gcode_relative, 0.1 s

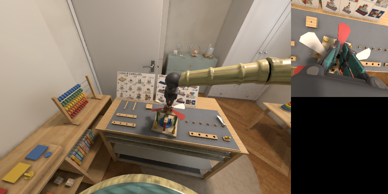R 706 6 236, 36 -3 -93, -4 -100 2, 11. Base. Camera 133 24 701, 76 22 -61, 28 -96 0

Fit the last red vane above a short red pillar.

G91 G1 X-0.1 Y0.6 Z-0.2 A0.0 B0.0 C0.0 S21.2
